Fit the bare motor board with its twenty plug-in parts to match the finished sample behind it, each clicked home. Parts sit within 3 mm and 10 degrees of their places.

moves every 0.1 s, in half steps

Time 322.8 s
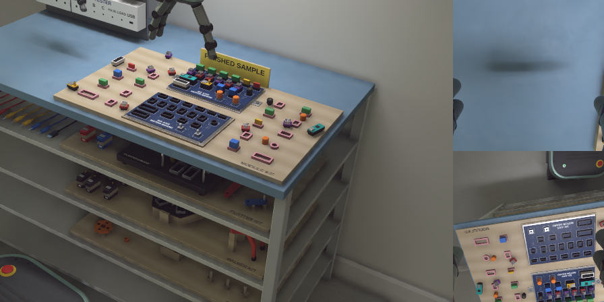C534 R482627544500600500419500559126t500425646i512574647m488574647e485543468 L391659677500600500581500441126t500575645i512426647m488426647e344608613

R497498497 L497498500t500499500i500501500m500501500
L489500488500510500500t500491500i500509500m500509500
L476502470500524500500t500488500i500512500m500512500
R497496497 L457504446500542500500t500489500i500511500m500511500
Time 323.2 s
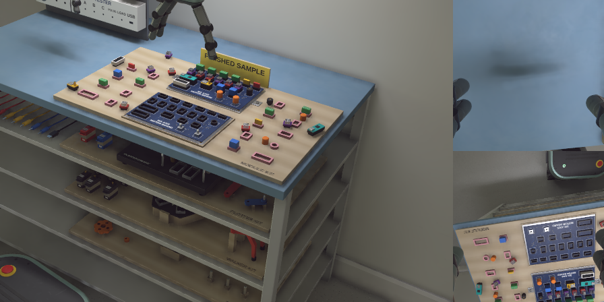C534 R482627544500600500419500559126t500425646i512574647m488574647e485543468 L388659673500600500574500432112t500565646i512436647m488436647e342609610

L441506425500560500500t500492500i500511500m500511500
L429510409500576500500t500493500i500511500m500511500
L419514398500586500500t500494500i500511500m500511500
L419514395499588499500t500494500i500511500m500511500
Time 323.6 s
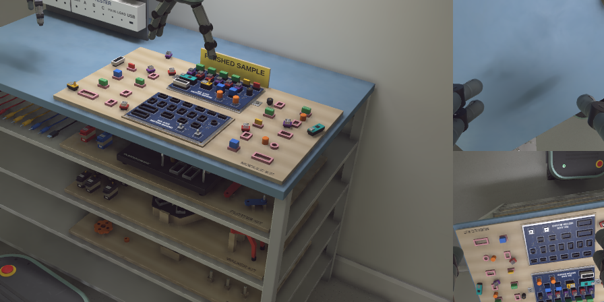C534 R481627544500600500419500559126t500425646i512574647m488574647e485544468 L374661654500600501528501404091t500557646i512448647m488448647e330617593

L416516393497588500500t500494500i500511500m500511500
L418518397499588501500t500493500i500511500m500511500
L416520395499590501500t500492500i500511500m500511500
L421518397500588500500t500491500i500512500m500512500
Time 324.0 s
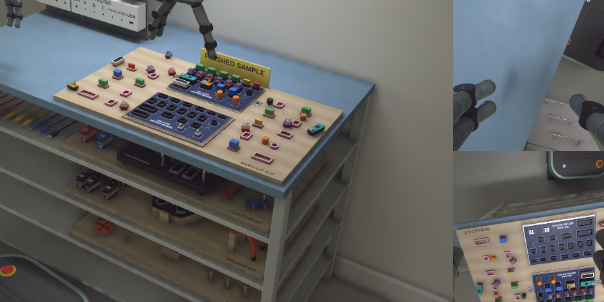C534 R482627544500600500419500559126t500425646i512574647m488574647e485544468 L358665633500600500467500406070t500549646i512461647m488461647e313617572

L418518394500590500500t500491500i500512500m500512500
L418518394500588500500t500491500i500512500m500512500
L418516394499588501500t500491500i500511500m500511500
L419514395499588501500t500489500i500506500m500506500
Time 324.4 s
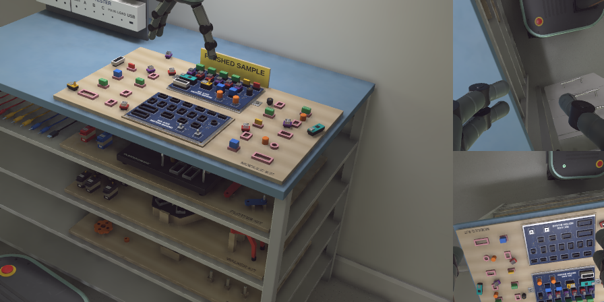C534 R481627544500600500419500559126t500425646i512574647m488574647e485544468 L342668611500600500418500443046t500538646i512475647m488475647e296607550

L426510406500582500500t500488500i500505500m500505500
L436508421500568500500t500487500
L451506440500550500500t500495499i500505499m500505499
L471504463500532500500t500487495i500511496m500511496
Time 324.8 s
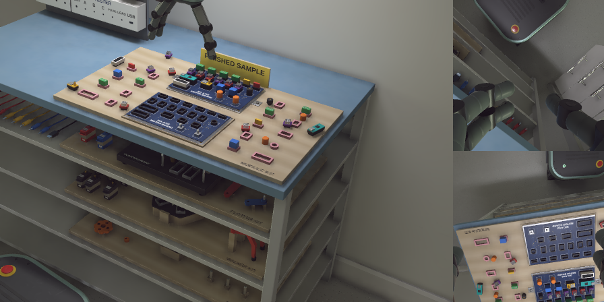C534 R481627543500600500419500559126t500425646i512574647m488574647e485544468 L331670595500600501401500483029t500526646i512479646m488479646e285593535

L486502485t500497500i500499500m500499500
Li500497501m500497501
L499500501t500503502
hold
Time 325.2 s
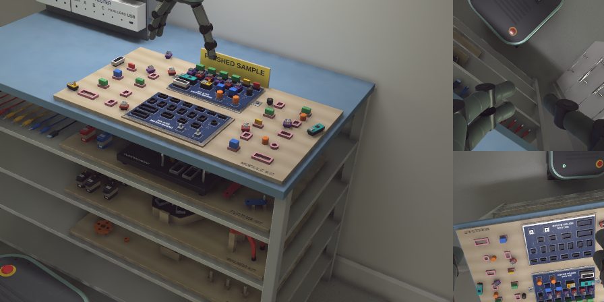C534 R481627544500600500419500559126t500425646i512574647m488574647e485544468 L330670595500600501401500487027t500523646i512479647m488479647e283590533

B500500497
B500498488
B500496474
B500494461
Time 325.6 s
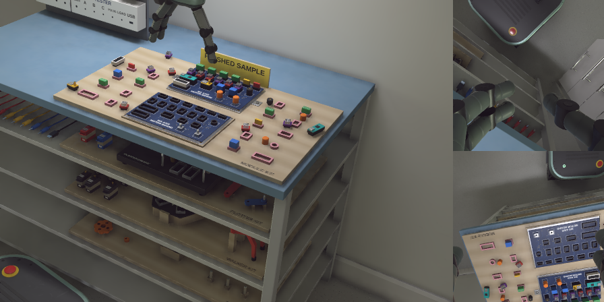C534 R482627537500600500422500563126t500425646i512574647m488574647e483544464 L334670596500600500400501491028t500523646i512479647m488479647e284590535

B500493450
B500491439
B500490431
B499489425
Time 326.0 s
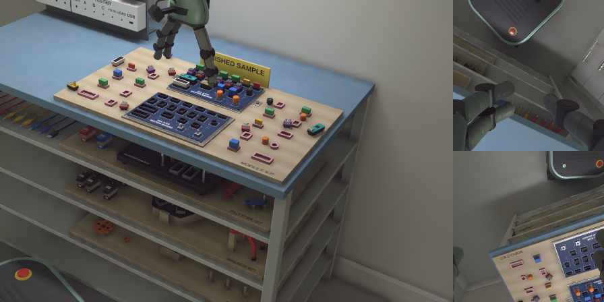C534 R485627513500600500434500575126t500425646i512574647m488574647e473544442 L348670596500600500400500509028t500523646i512479647m488479647e288590545

B499488419
B499488418
B500489419
B500489422
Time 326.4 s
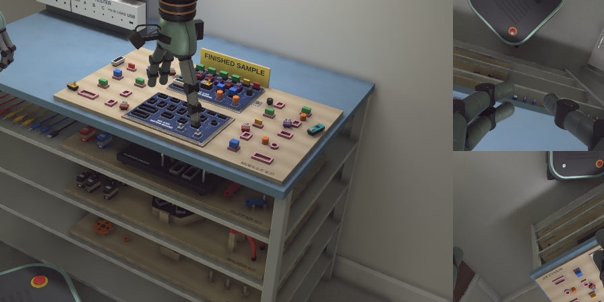C534 R481627482500600500453500588126t500425646i512574647m488574647e453544416 L367670594500600500405500531028t500523646i512479647m488479647e297590558

B500489425
B499490432
B499492442
B500493453
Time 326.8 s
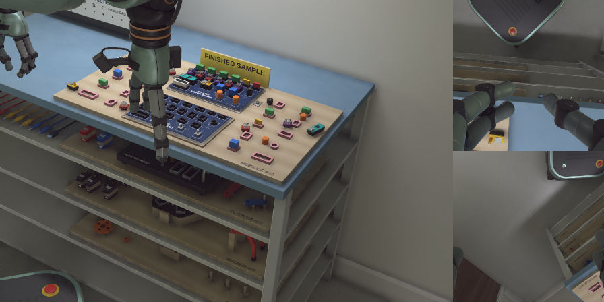C534 R472627458500600500470500595126t500425646i512574647m488574647e432544397 L381670589500600500412500548028t500523646i512479647m488479647e306590567

B500495465
B500497478
B500499490
B503500489
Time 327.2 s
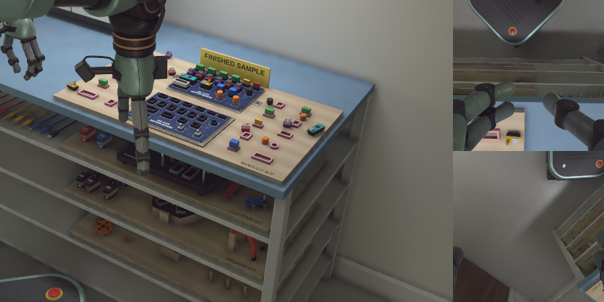C534 R469627451500600500476500597126t500425646i512574647m488574647e423544391 L385670587501600500415500553028t500523646i512479647m488479647e310590570

B508500475
B513500457
B517500442
B519500434
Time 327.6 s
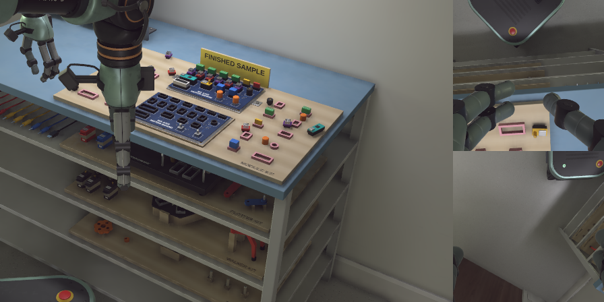C534 R464627440500600500488500599126t500425646i512574647m488574647e414544387 L398670585501600500423500563028t500523646i512479647m488479647e319590576

B521500428
B521500428
B519500434
B516500445
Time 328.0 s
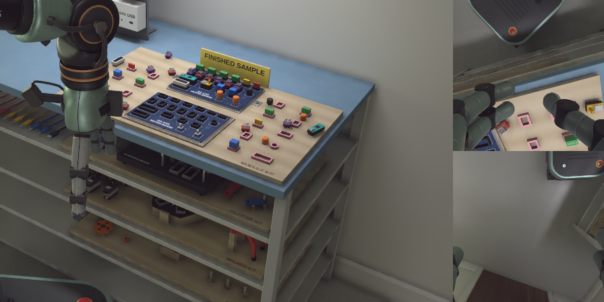C534 R456627426500600500506500600126t500425646i512574647m488574647e394544382 L417670581500600500435500576028t500523646i512479647m488479647e340590586

B511500460
B506500477
hold
hold
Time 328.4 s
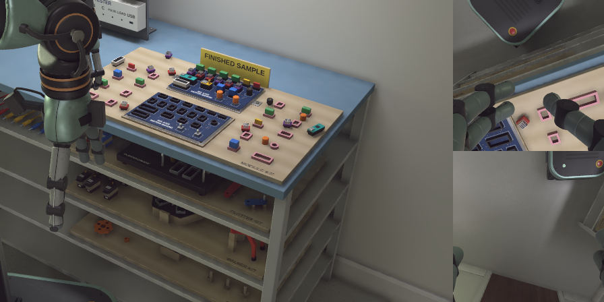C534 R451627420500600500513500599126t500425646i512574647m488574647e386544381 L424670577500600500441500581028t500523646i512479647m488479647e348590589

hold
hold
hold
hold
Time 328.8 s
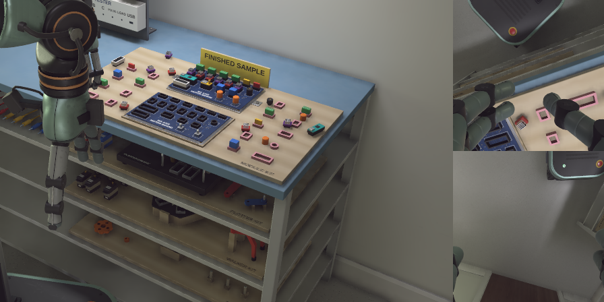C534 R451627420500600500513500599126t500425646i512574647m488574647e386544381 L424670577501600500441500581028t500523646i512479647m488479647e348590589

L508502515500484500500t500497499i500502499m500502499
L516506530500464500500t500490497i500507498m500507498
L527510548500442500500t500497499i500503499m500503499
L534514560500426500500t500491497i500508498m500508498
